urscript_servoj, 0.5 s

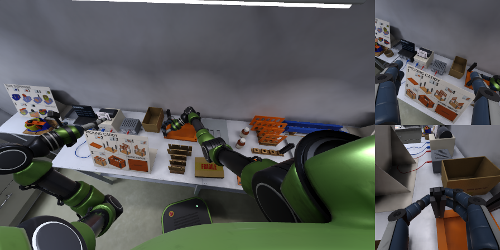R joints -4 33 47 62 -99 4, 663 24 151, 37 76 -53, 91 -41 4, 19, tips 0 -18 144, 12 18 146, -12 19 146. L joints 36 15 140 71 -108 86, 524 333 488, 84 0 -54, 0 -100 0, 126, tips 0 75 145, 12 -74 147, -12 -74 147. Torso joints 776. Base. Camera 105 -17 922, 57 -14 -81, -24 -97 0
servoj([-0.0783, 0.5715, 0.8181, 1.0796, -1.7251, 0.0703]) # right
rq_move(216) # right
set_thumb([0.000, -0.018, 0.144]) # right
set_index([0.012, 0.018, 0.146]) # right
set_middle([-0.012, 0.019, 0.146]) # right
servoj([0.6266, 0.2589, 2.4474, 1.2437, -1.8863, 1.5007]) # left
rq_move(0) # left
set_thumb([0.000, 0.075, 0.145]) # left
set_index([0.012, -0.074, 0.147]) # left
set_middle([-0.012, -0.074, 0.147]) # left
set_torso([0.776])
set_base([0.000, 0.000, 0.0000])

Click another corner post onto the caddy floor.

servoj([-0.0781, 0.5964, 0.7303, 1.0717, -1.6953, 0.0136]) # right
rq_move(246) # right
set_thumb([0.000, 0.012, 0.128]) # right
set_index([0.012, -0.011, 0.131]) # right
set_middle([-0.012, -0.010, 0.131]) # right
set_base([0.000, 0.000, 0.0001])
